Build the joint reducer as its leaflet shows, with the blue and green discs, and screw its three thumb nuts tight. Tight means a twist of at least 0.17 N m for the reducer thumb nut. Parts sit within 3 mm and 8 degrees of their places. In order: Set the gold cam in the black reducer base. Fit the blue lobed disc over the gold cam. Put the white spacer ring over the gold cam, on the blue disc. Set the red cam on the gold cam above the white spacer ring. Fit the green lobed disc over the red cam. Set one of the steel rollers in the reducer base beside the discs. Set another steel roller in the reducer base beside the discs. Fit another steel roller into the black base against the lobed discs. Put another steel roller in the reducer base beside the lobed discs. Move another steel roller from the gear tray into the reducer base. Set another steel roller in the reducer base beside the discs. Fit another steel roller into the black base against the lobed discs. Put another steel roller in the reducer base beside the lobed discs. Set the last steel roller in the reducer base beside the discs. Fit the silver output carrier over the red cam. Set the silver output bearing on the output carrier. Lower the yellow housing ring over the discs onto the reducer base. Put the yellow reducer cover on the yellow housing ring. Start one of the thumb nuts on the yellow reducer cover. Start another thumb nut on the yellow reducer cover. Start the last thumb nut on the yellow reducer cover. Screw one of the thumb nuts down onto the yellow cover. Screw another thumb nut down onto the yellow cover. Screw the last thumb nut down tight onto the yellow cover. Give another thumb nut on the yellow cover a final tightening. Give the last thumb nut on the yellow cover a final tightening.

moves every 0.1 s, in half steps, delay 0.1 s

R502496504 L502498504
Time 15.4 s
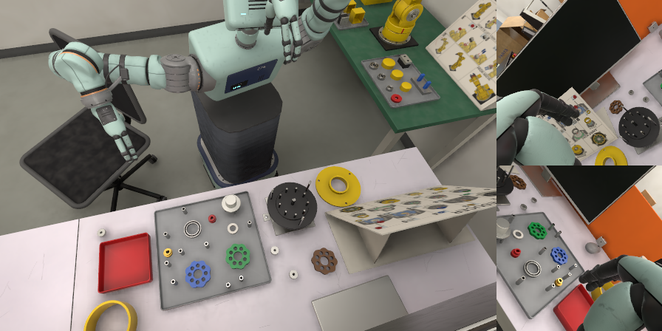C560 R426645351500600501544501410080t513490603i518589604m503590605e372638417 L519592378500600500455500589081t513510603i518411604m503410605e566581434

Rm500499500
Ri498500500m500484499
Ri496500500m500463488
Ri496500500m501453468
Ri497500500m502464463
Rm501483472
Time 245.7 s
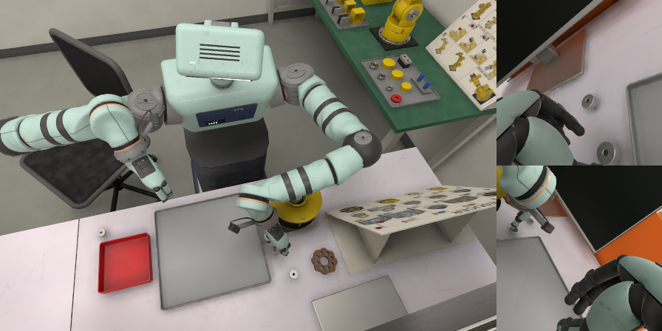C560 R453649319500600500557500418013t512526605i520552605m506552605e369628345 L524697298500600501424500565023t513485605i513436605m505463563e572637343

hold
L503496501
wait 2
L502500504
L501516502498500501500
L501532502
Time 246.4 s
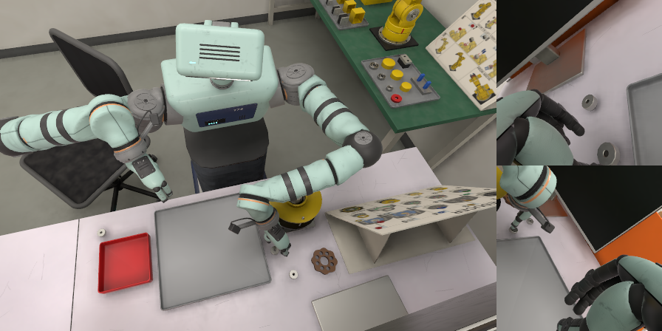C560 R453649319500600500557500418013t512526605i520552605m506552605e369628345 L524697298500600501424500565023t513485605i513436605m505463563e572637343

L499536503
L501530502
L501514502
hold
hold
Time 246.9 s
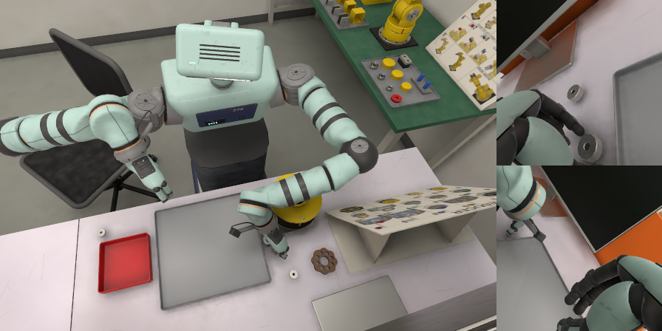C560 R453649319500600500557500418013t512526605i520552605m506552605e369628345 L524706298500600500424500565023t513485605i513436605m505463563e572642342

hold
Lt500493500i500504501
hold
Li500505500
Lt500494500i500507500
Lt500495500i500507500
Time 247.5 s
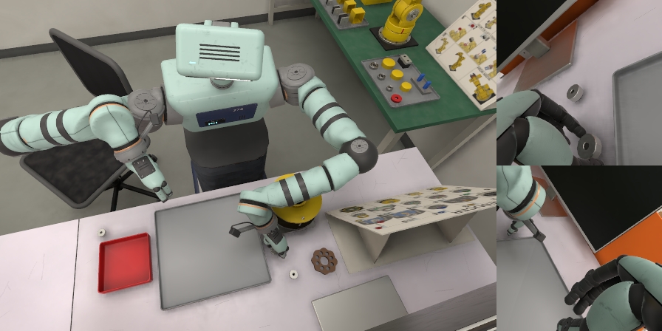C560 R453649319500600500557500418013t512526605i520552605m506552605e369628345 L524706298500600500424500565015t513479605i513440606m505463563e572643342

Li500506500
Lt500497499i500505499
Lt501489496i502512496m500500498
Lt501482493i503518493m500500497
L501490502t502479493i504520493
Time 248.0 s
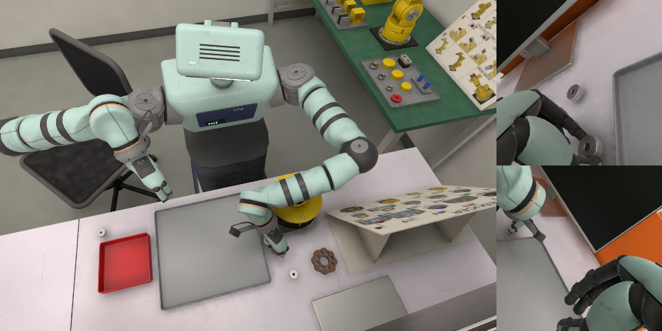C560 R453649319500600500557500418013t512526605i520552605m506552605e369628345 L524706298500600500424500565010t513477605i513445606m505463562e572642342

L502470504i503519493m500500497
L502446504m500500497e507476506
L507422506e508462509
L511408511t502480493m500500497
L518404516500502500500
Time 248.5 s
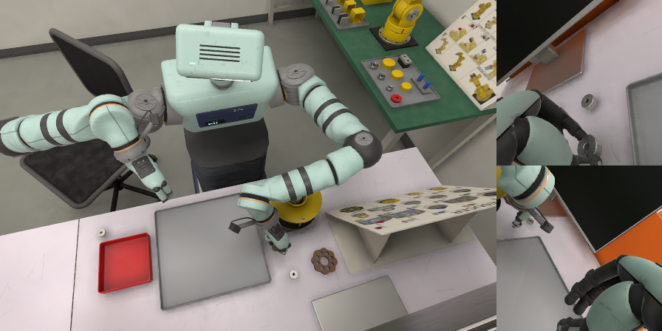C560 R453649319500600500557500418013t512526605i520552605m506552605e369629345 L524695298500600500424500565008t513475604i513446605m505463558e573636344

L526404526500504500500
L540414537502504499500m500500498
L553426547502504499500e554464551
L559442551500506500500e563480556
L559462551502506499500m500499498e558490554
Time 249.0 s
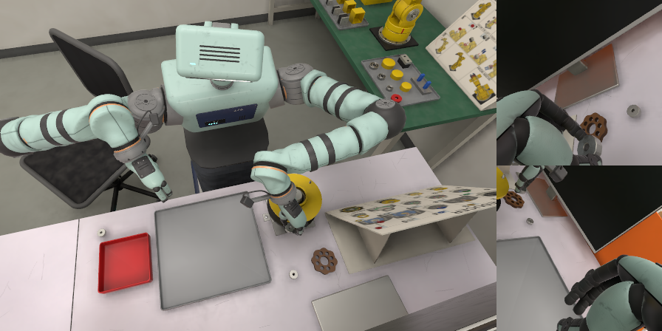C560 R453649319500600500557500418013t512526605i520552605m506552605e369629345 L533672306500600500426500568008t513475604i513446605m505463554e583621355

L541496535
L518522516
L504520505
L501506502
hold
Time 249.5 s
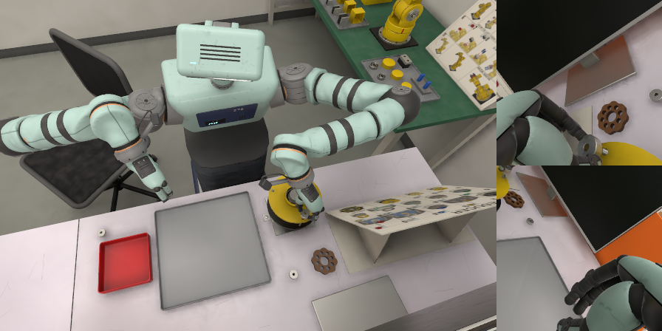C560 R453649319500600500557500418013t512526605i520552605m506552605e369629345 L541671313500600500428500570009t513475604i513446605m505462553e592621362

hold
L503504501
L501510497
L501512497
L500510500
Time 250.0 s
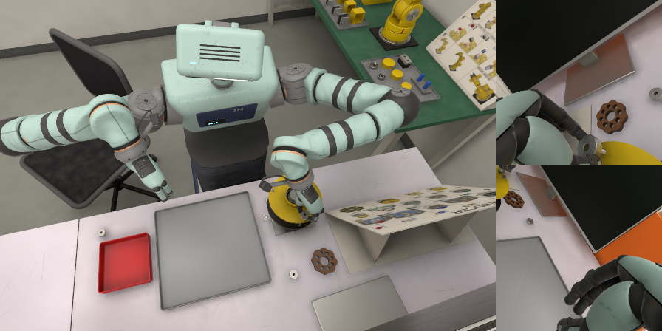C560 R453649319500600500557500418013t512526605i520552605m506552605e369629345 L542673313500600500428500569009t513475604i513446605m505462553e592622362

hold
hold
hold
L502500504t501482494i503517494
L502502504498506501500t502483495i503516495
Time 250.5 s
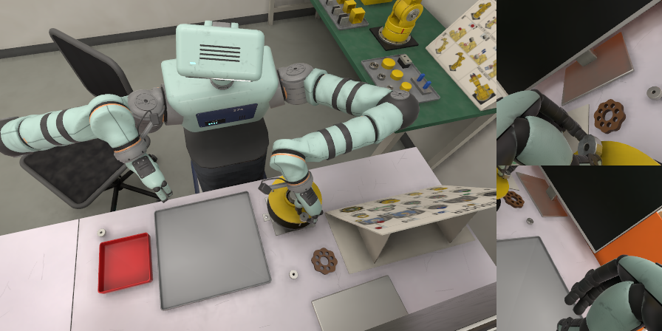C560 R453649319500600500557500418013t512526605i520552605m506552605e369629345 L541674313500600500428500570009t513476604i513446605m505462553e592623361

L501502502498542501500t501484495i502515495
L501500502500578500500t500485495
L502500504500594500500i502515495
L502500504500598500500t501486496
L502498504500600500500t500487496i502515495e548570551
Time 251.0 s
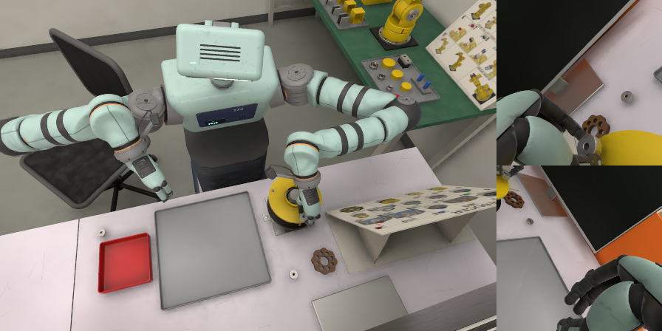C560 R453649319500600500557500418013t512526605i520552605m506552605e369629345 L541675313500600500469500595009t513475604i512445605m505462553e602634367

L502498504498600501500
L501500502499600503500
L501498502501598502500i503515496
L500498504500598500500
L499500503498600501500
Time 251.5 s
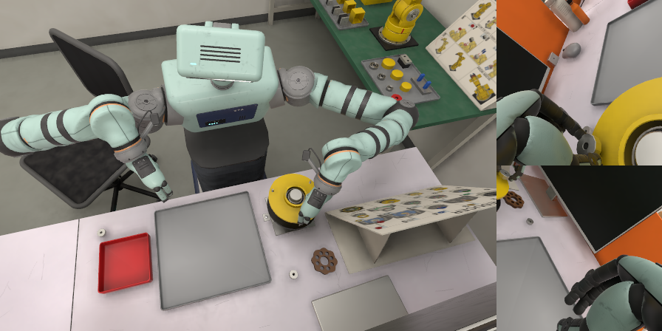C560 R453649319500600500557500418013t512526605i520552605m506552605e369629345 L541675313501600500558499581009t513475604i512444605m505462553e610648377

L499498503501598502500
L500498504501598502500
L497498503500598500500
L497498503500592500500t503489497
L498498505500558500500
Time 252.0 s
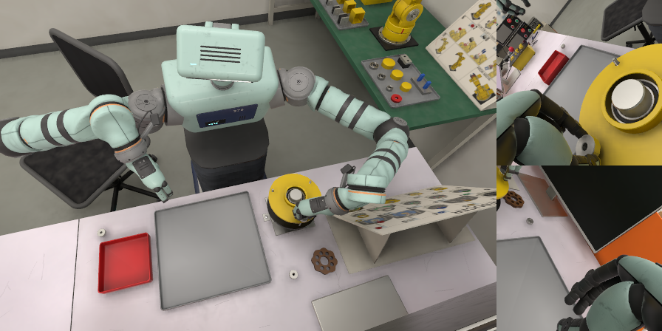C560 R453649319500600500557500418013t512526605i520552605m506552605e369629345 L541675313500600499600500501009t511475604i513445606m505462553e604655367

L500498504499520498500
hold
Lt502486496i501513496
L500498504502500499500
Rt500496501i500505502m499498498
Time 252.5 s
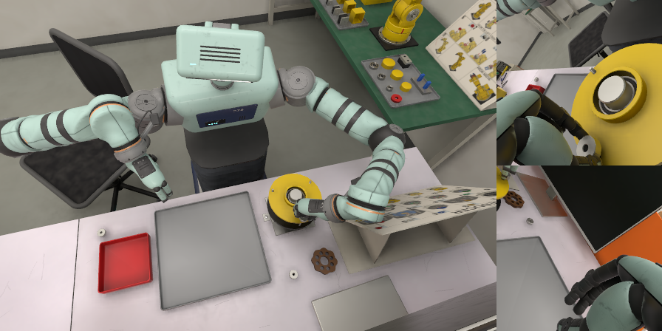C560 R453649319500600500557500418013t512526605i520552605m506552605e369629345 L541675313500600499597500476009t512476604i513446605m505462553e600655362

Rt500485502i499517503m499488488
Rt500473501i497528501m499485473
Rt500469498i494530497m500489466 Lt503487496
Rt501476496i494521495m500495473
Rm501499486
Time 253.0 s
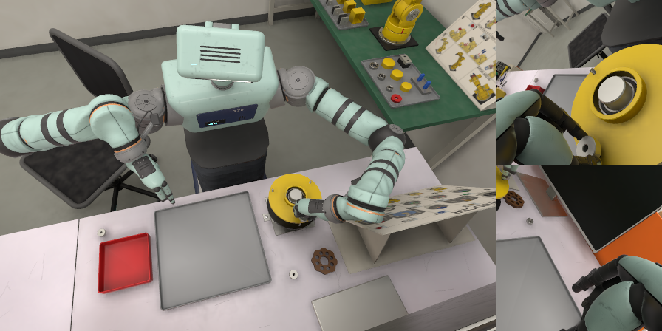C560 R453649319500600500557500418042t512503606i517579607m504537579e369629345 L541675313500600499597500475009t512476604i513446605m505462552e600655362

Rt500494498m501499494
Rm500500496
Rm500501497
Lt504486496
hold
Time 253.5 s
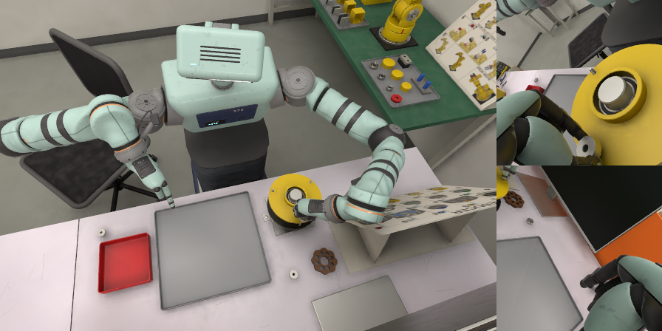C560 R453649319500600500557500418059t512490603i513586605m505536563e369629345 L541675313500600499597500475010t512476604i513446605m505462552e600655362

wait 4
R512488497500498500500t500504501i499499500 Lt503487497i502511497
R527486491500496500500t500512501i499493500 L500498504500498500500t502494499i501505499
R549506482500492500500t500517501i499488500 Lt501500500i500499500
R569530473500486500500t500514501 Lt500501500
R577542467498484501500t500513500i500491499 Lt500501500i500498500
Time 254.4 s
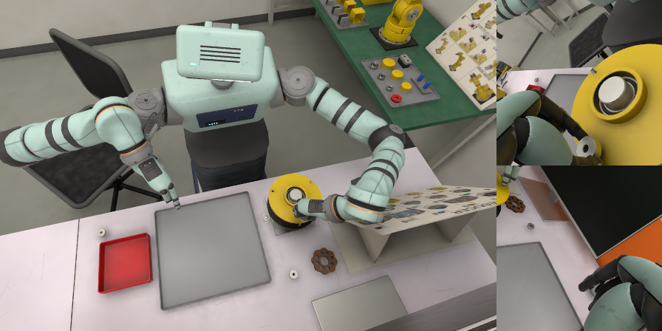C560 R459649316500600500560500420045t513500604i512578606m505537563e375630337 L541675313500600499597500476011t512477605i513445606m505462552e600655362

R581546466498484501500t500503500i500493500 Lt500502500i500498500
R582546467499484498500t501511499i501490500m500500499 L501496502t500504500i500496500
R580546468499484498500t500501500i500498500m500500499 L502490504t501506500i500494500m500501504
R579546466497484499500t500504500i500497500m501500500 L505472507500494500500t501504500m500500505
R579544466497486499500t500505500i500493500m501500500 L512456512500488500500m500500506
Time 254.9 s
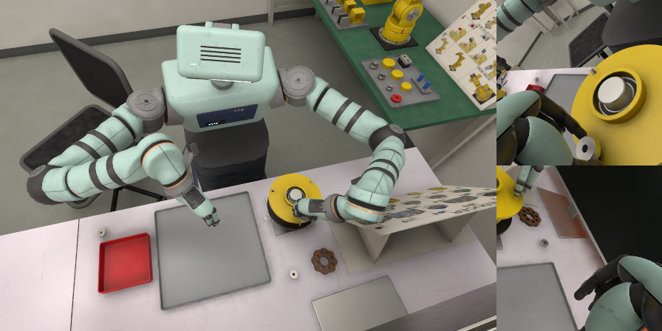C560 R480662307499600501571501430025t513513604i513565605m505537562e394641319 L541674313500600500597500476017t512482605i513440606m505463553e600654362

R579544466499486498500t501519496i502479495m500500498 L519460520500478500500m500500505
R580546468499484498500t500502500i500498500m499500500 L527474528500468500500m500500504
R581546466497484497500t500496501i500506501e575564483 L532482530500462500500m500501503
R579544466497484497500e576560490 L534486529500462500500m500500502
R579544466499484498500m500500501 L532486530500464500500
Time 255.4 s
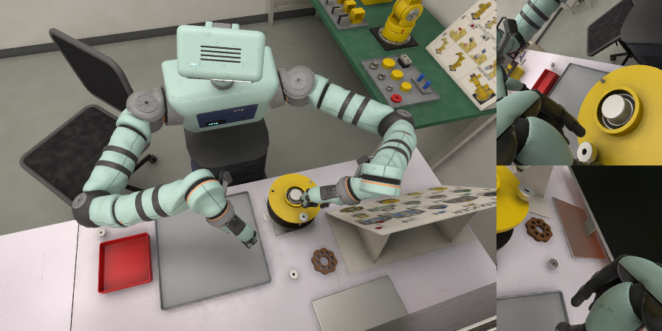C560 R503675297499600501581501441015t513520604i513559605m505537562e414655311 L548666318500600499600500500021t513484605i513437606m505463561e607649372

R578546465499484498500t500498500 L532486530500464500500m500500501
R578546465497486499500 L532484530501464502500
R577544465497486497500 L532484530501462502500
R575542466497484497500 L530484531502462499500
R567542469497486497500 L530484529502464499500
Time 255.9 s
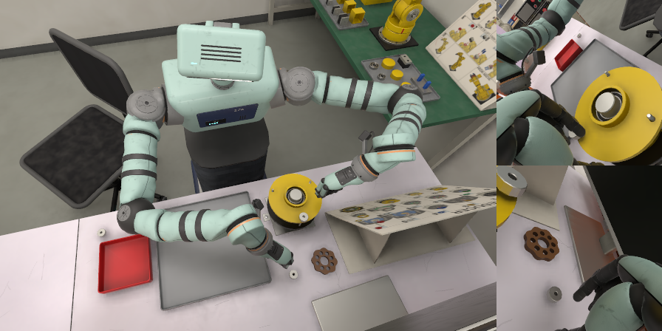C560 R525688287499600501589502454022t513515605i513564606m505537562e435665310 L557663326500600499594500535021t513484605i513437606m505464562e615643391

R547538478497492497500 L530486529500464500500
R525530487497496499500 L531486528500464500500
R508516494 L530484531500464500500
L530484531500464500500
R496496502499500498500 L530484531500464500500i500501500
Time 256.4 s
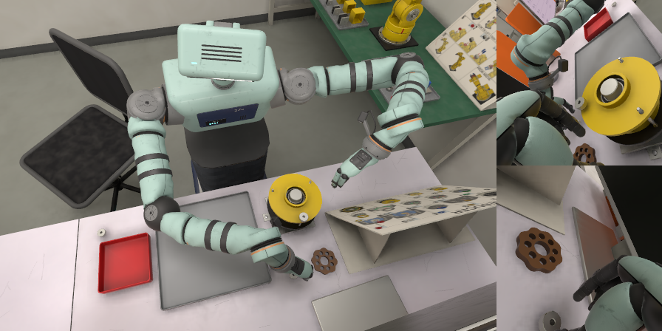C560 R536697281499600500592501461023t513515605i513564606m505537562e447668313 L566660333500600500575500566021t513484605i513437606m505464562e616632412

L532484530500462500500
L532486530502462499500
R498498501 L531486528502464499500
L530486531500464500500
L530484531500464500500
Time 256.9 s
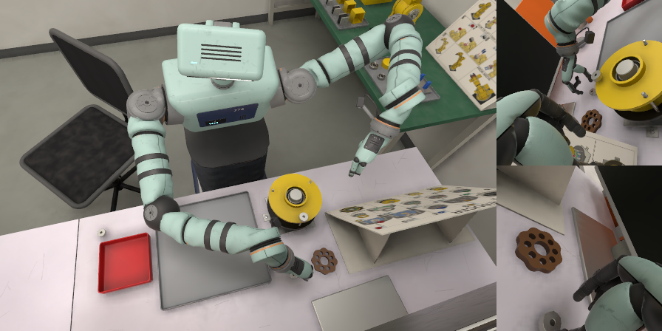C560 R536697281499600500592501461023t513515605i513564606m505537562e447669313 L575657341500600500548500588020t513484605i513438606m505464562e607617431

L530484531500464500500e471482540
L532484530500462500500e482498534
L532484530502462499500e486504530
L531484528502464499500e488506527
L530484529499464498500e489508524
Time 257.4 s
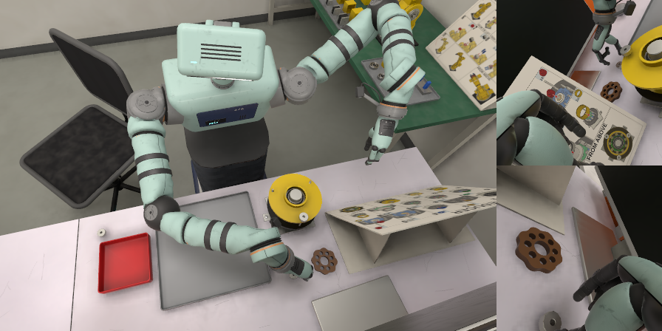C560 R536697281499600500592501461023t513515605i513564606m505537562e447669313 L585653349500600500514500599020t513484605i513438606m505464562e598613445

L530486531501464497500e492510523
L530484531502462499500e494510518
L530484529502462499500e498512516
L530486529502464499500e499512513
L531484528499464498500e498512512
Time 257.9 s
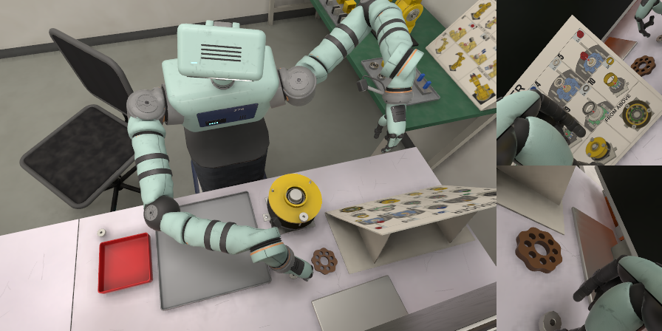C560 R536697281499600500592501461023t513515605i513564606m505537562e447669313 L594650357500600500478500598020t513484605i513438606m505464562e595616453

L532484530499462498500e499512509
L530486529502464499500e504512505
L523496523502470499500e507512501
L516506517502478499500e507510501
L508506509501488497500e506506498
